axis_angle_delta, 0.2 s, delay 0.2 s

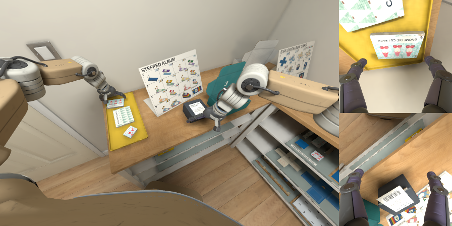R 445 -80 91, 10 24 -97, -2 97 24, 126, tips 0 -75 146, 0 74 147. L 562 491 56, 37 17 -91, -41 91 0, 120, tips 0 69 146, 0 -68 147. Base. Head 12 50. Camera 97 18 573, 62 13 -77, 21 -98 0

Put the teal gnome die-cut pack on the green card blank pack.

right position: 0.0 0.0 0.0; thumb: 0.0 0.0 0.0; index: 0.0 0.0 0.0
left position: 0.0 -0.1 -1.9; gripper: 12.1; index: 0.0 0.0 0.0
base: 0.0 0.0 0.0
